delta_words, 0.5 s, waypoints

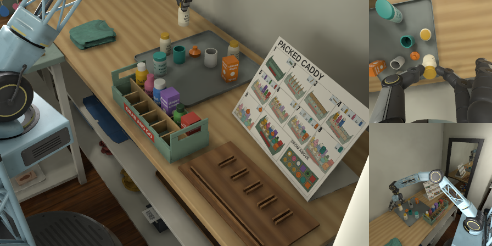R -11 777 1561, 0 100 3, -36 -3 93, 23, tips 0 -25 175, 30 111 168, 0 21 178, -30 109 168. Base. Camera 1778, 0 67 75, 100 0 0

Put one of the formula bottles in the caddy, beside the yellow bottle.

R left 53 up 58 near 99 ccw 20 close 15t500522491i500490506m500466482r500488507 B500500500
